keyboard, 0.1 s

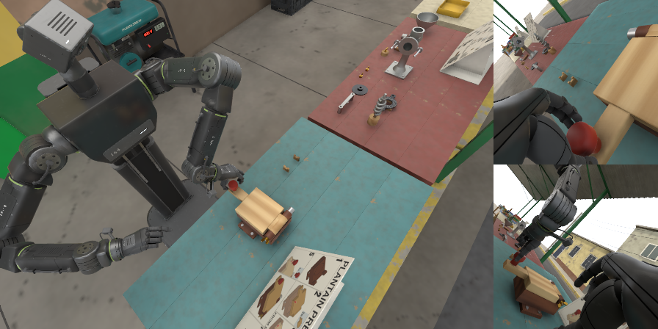R -335 749 232, 63 74 23, 70 -67 25, 37, tips 13 5 105, 13 73 106, 5 37 62, -8 34 56, -18 33 50. L -128 811 436, 0 100 0, -86 0 -50, 43, tips 13 -11 104, 20 -67 105, 5 -67 105, -8 -34 55, -18 -33 50. Base. Camera 923, -8 84 54, 100 9 0

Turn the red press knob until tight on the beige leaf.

R> x1 L> x1
